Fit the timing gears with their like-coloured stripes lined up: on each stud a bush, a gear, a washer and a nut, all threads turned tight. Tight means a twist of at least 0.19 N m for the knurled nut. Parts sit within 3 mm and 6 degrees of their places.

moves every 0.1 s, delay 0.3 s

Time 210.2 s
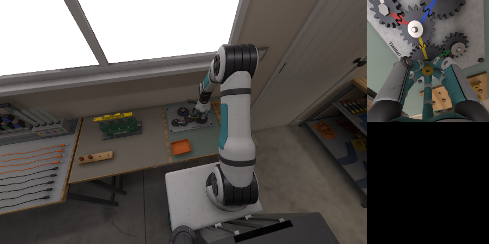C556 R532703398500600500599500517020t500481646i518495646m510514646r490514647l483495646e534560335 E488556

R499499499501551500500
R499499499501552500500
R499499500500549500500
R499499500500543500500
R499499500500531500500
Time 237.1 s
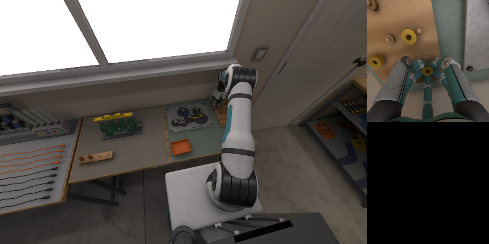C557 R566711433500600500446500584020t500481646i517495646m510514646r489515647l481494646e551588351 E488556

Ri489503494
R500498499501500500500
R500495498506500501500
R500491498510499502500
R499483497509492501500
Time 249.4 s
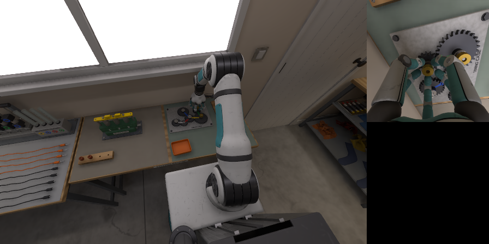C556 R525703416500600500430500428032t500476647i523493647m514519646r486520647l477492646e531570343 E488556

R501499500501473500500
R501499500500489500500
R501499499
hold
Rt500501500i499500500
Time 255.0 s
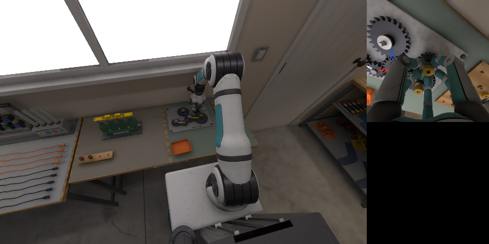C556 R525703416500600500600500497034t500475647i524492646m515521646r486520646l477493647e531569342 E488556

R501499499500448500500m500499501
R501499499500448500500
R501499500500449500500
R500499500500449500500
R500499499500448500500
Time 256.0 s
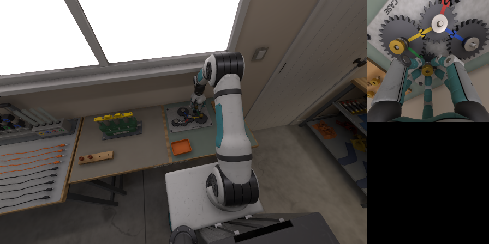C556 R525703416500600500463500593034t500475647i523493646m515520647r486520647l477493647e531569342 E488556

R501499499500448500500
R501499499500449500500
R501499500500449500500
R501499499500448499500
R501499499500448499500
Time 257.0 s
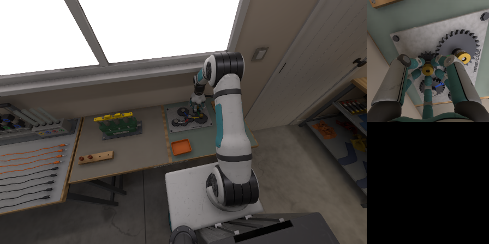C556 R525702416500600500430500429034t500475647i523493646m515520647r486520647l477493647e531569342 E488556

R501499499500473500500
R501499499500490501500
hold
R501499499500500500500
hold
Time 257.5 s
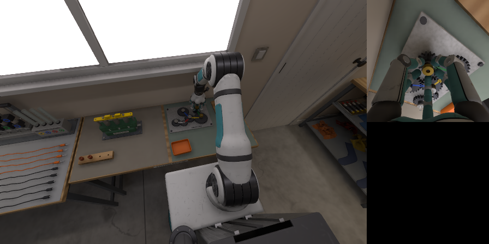C556 R525702416500600500484500401034t500475647i523493646m515520647r486520647l477493647e531569342 E488556

Rt500501500m499499500r501498500l501500500
R500499500500501500500t500504500i496501500m497496500r503496500l505501500
R500498500500502500500t500505500m496495500r503495500
R500498499501507500500t500505500i496501500r503495500l506502500
R501499499501513500500t500505500i495501500m496495499r503495499l506502499
R501499499500526500500i500501500m499499499r504495500l506502500
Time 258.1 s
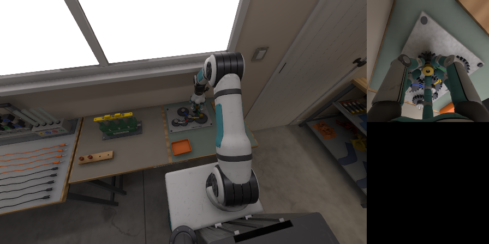C556 R525702417500600500483500401029t500477647i522493647m514518647r487518647l479493647e531569343 E488556

R500499499500541500500t500502499i498501499m497497498r502497499l503501499
R500500499500549501500t500507496i491504495m493491494r506492494l509503494
R501500499500551501500t500512493i484506491m489485490r509486490l515504490
R501499499500551500500t500514492i481508489m488484489r510484489l518505489
R501499498500551500500
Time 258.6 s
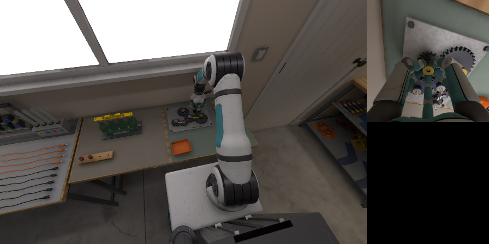C556 R525702417500600500438500422022t500480648i520492647m512516647r490515648l483495648e531569342 E488556

R500499498500551500500i483507490
R500499498500551500500m490484490
R500499498500552501500
R500499498500552501500
R500499498500551500500
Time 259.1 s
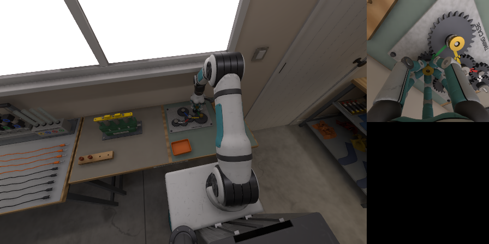C557 R525702416500600500400500508019t500481647i518493646m510515646r490513647l484495646e531569342 E488556

R500499498500551500500
R499499498500551501500
R499499498500551501500
R499499498500551500500m491483490
R499499498500551500500
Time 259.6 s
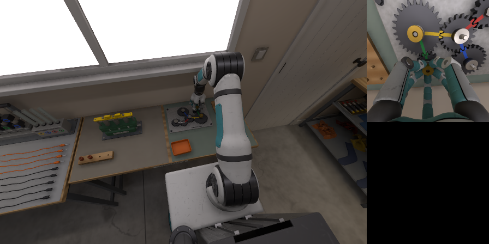C557 R525702417500600501452500587019t500481646i518493646m510515647r490513647l484495646e531569342 E488556

R499499499500552501500
R499499499500552501500
R498499499500551500500
R498499499500551500500
R498499499500551501500
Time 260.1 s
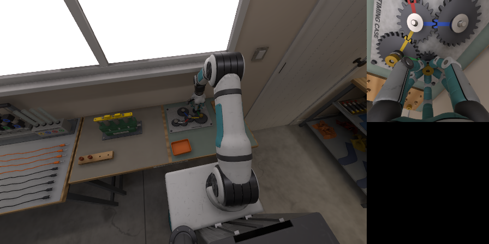C556 R525703416500600500546500589020t500482646i518493646m510515647r490514647l484495646e531569342 E488556

R499499500500551501500
R499499500500551500500m492482489
R499499500501551500500
R499499500501551500500
R499499500501551501500
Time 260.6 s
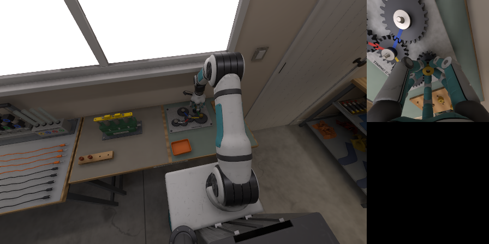C556 R525703416500600500599500511020t500482646i518493646m510515647r490514647l484495646e531570343 E488556

R499499500500552501500
R500499500500549500500
R500499500500543500500r510485489l517503490
R500499500501532500500
R500499500501516500500
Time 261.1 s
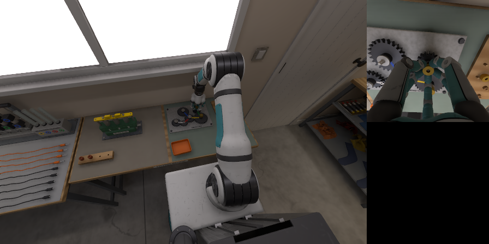C556 R525703416500600500564500423020t500482646i518493646m511514647r491514647l484495646e531570343 E488556

hold
hold
R501499500500500500500t500510495i486507492m492486492r508488492l514503492
Rt500504498i495503497m497495497r503495497l505501497
R501499500500495500500t500499500i501500500m501500500r500501500l499500500
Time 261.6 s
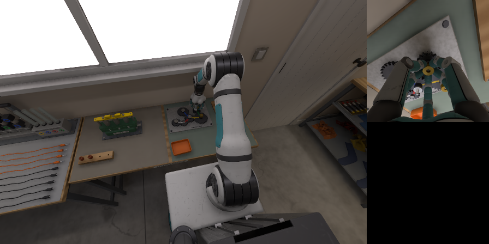C556 R525703416500600500531500405020t500481646i519493646m511514647r491514646l484495646e531569343 E488556

R501499500500485501500
R501499500500469501500t500499500m501500500r500500499
R501499500500455500500t500499500i500499500r500500499l499500500
R500499499501450500500t500497499i502499499m502501499r499502499l498499499
R500499499500449500500t500496500i504498500m503502499r499503499l496499499
R501499499500448500500t500497500i503499500m503502499
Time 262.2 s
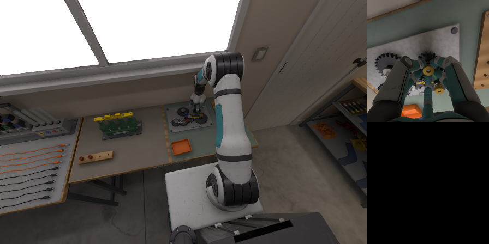C556 R525703417500600500569500427025t500480647i520493646m513517648r488516647l482494647e531570343 E488556

R501499499500448500500i501500500l498499500
R501499499500448500500m501502500r499501500l498499500
R501499499500448500500m499501500r499502500l498499500
R501499499500449500500r499501501l498499501
R501499499500449500500i500500501
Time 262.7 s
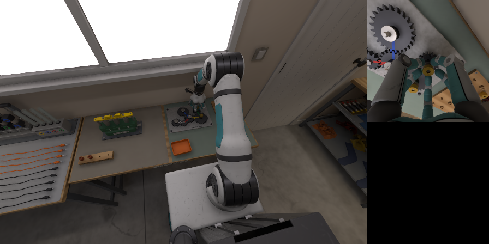C556 R525702416500600500598500518031t500476646i523492646m516519647r487519646l479493646e531569342 E488556

R500499499500448500500
R500499499500448500500
R501499500500449500500i500501500
R501499500500449500500
R501499499500448500500
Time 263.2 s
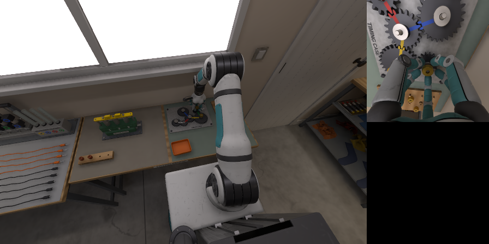C556 R525702416500600500539500592032t500476646i523492647m515520647r486520647l476492647e531569342 E488556

R501499499500448500500
R501499499500449500500
R500500499500449500500
R500500499500448500500
R501499499500448500500
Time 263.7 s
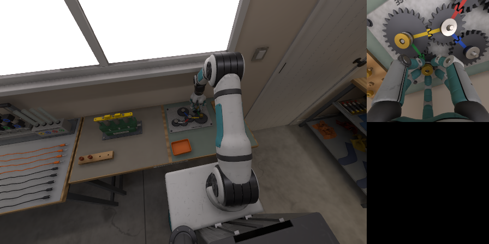C556 R525702417500600500445500583032t500476646i523493647m515520647r486520647l476492647e531569342 E488556

R501499499500448500500
R501499499500448500500
R501499499501449500500
R501499499501454500500
R500499499500461500500
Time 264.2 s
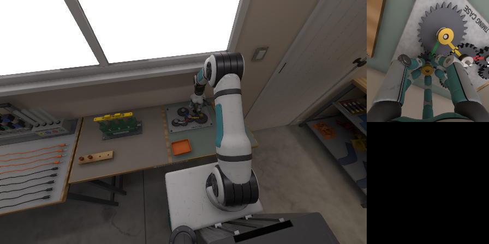C556 R525703416500600500400500499032t500476646i523493647m515520647r486520647l476492647e531570343 E488556

R500499500500476500500
hold
R501499499
hold
Rt500501500i498500500m499499500r501498500l502501500
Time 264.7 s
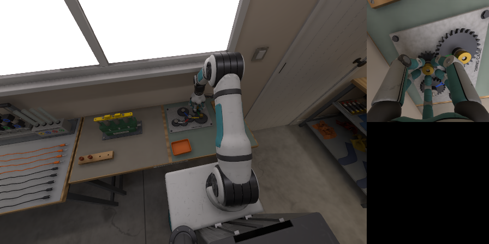C556 R525703417500600500417500444032t500476646i523493647m515520647r486520647l476492647e531570343 E488556

R501499499500501500500t500504500i495502500m497496500r503495500l505502500
R501498499500503500500t500505500i495502500
R501498499500508500500t500505500i494502500m497496500r503495500l505502500
R501499499500514500500t500499500i499500499m497496500r504495499l505502500
R500499499500528500500t500499500m497496500r501499500l505502500
R500499499500541500500t500503498i494502497m498497498r503496497l504501498
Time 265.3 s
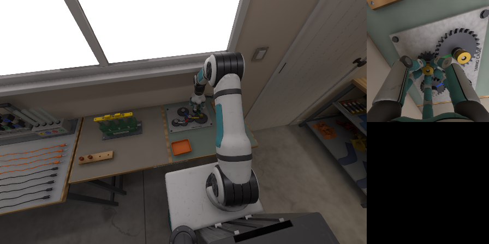C556 R525702416500600500413500450024t500480647i520494648m512516647r489516647l481494647e531569342 E488556

R501500499500546500500t500511496i486505494m494492494r506490494l511502494
R501500498500548500500t500516492i479507489m489486489r510484489l519504488
R501499498500548500500t500517491i478508487m488484488r512481487l522505486
R501499499500548500500l522504486
R501499499500548500500t500515492i479506488
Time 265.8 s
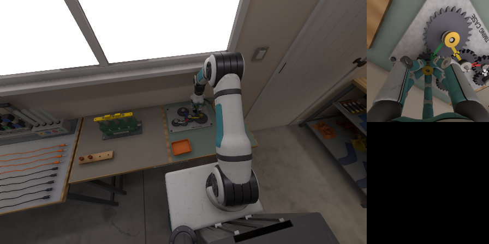C556 R525702416500600500402500521020t500481647i517494647m510514646r490514647l482496647e531569342 E488556

R500499498500548501500
R500499498500548501500l522503487
R500499498500548500500
R500499498500548500500
R500499498500549500500
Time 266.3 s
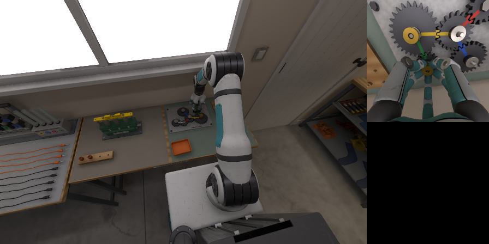C557 R525703416500600500450500586019t500481646i517495647m510514646r490514647l482496647e531569342 E488556

R500499498500549500500i480506488r511480486l523502486
R500499498500548501500
R500499498500548501500
R500499498500547500500
R499499498500542500500
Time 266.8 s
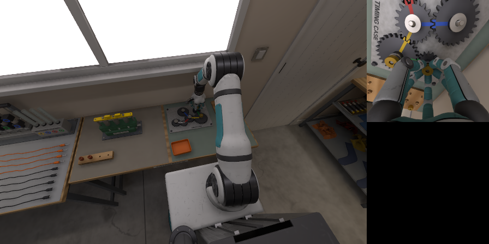C557 R525703416500600500547500588019t500481646i517495647m510514646r490514647l482496647e531569342 E488556

R499499498500537500500
R499499498500532500500
R499499498500529500500m487485488r510480487l523500486
R499499499500528500500
R499499499500528500500i480508488r508479487l523498487
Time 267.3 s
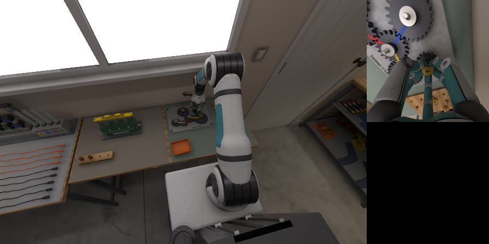C557 R525703416500600500595500531019t500481646i517494647m511513646r491515646l482497646e531570342 E488556

R499499499500527500500
R499499499500527500500i480510488m484487488r506478487l524498486
R499499499501521500500i481512488m483488488r505477487
R499499499501514500500
R499499499500510501500i482515488r504476487l524496487
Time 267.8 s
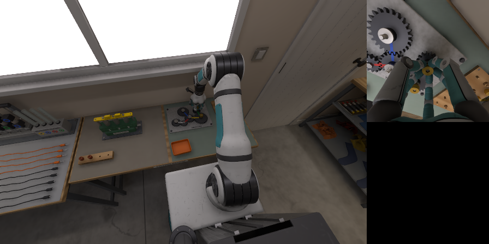C556 R525703416500600500598500480020t500481646i516491647m513512646r493516646l483496646e531570343 E488556

R499499499500509501500
R499499499500510500500i483516488m481490489r503476487l524494487
R499499499500510500500
R499499499500510500500i483518487m480490488r503475486l525493486
R500499499500500500500
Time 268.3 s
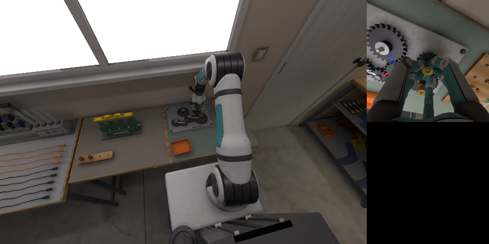C556 R525703416500600500592500460019t500482646i516491647m513512646r493516646l483497646e531569342 E488556

hold
R500499499m480491489r503475487l525493486
hold
Ri482514488l524499486
R501499499500500500500i483512489r504475486l516512489
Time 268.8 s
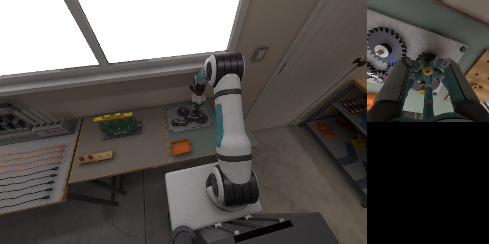C556 R525703416500600500591500457019t500481646i517494647m512513646r491515647l484492646e531569342 E488556

Rt501515492i484511489m483489488l516514489
Rt501515492i484510489m484488489r505474485l515515489
Rt501514492r505474485l515516489
Rt501514492i484509489l515517488
R501499499500500500500t501514492m485487488l514519488
hold
